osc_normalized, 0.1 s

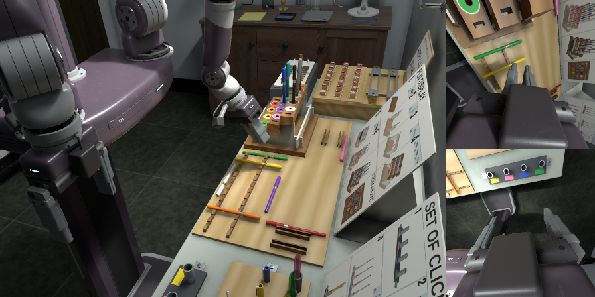R 251 -342 1094, 0 0 -100, 0 -100 0, 94. L 369 185 909, 48 13 -87, 80 -48 37, 16. Base. Camera 612 -634 1459, -33 76 -56, 93 35 -8

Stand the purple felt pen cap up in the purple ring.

[0.000, 0.000, 0.000, 0.000, 0.000, 0.000, -1.00, 0.050, -0.124, -0.056, -0.093, 0.137, 0.079, 0.67, 0.000, 0.000, 0.000]
